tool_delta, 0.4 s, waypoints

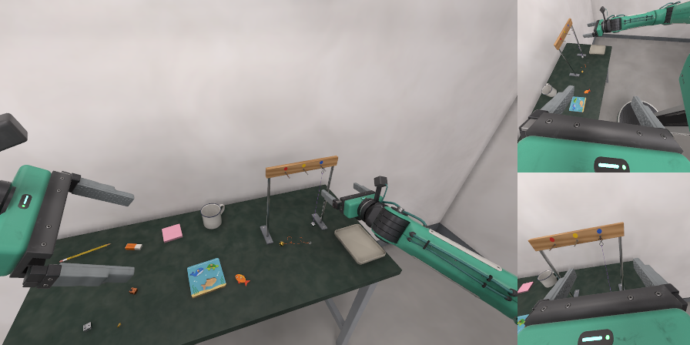R 269 488 608, -29 22 93, 96 -1 30, 110. L -186 250 221, 64 66 38, 34 19 -92, 110. Camera 804, 0 57 82, 100 0 0

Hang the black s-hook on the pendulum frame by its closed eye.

R502499532500500500460 L500500500500500500500
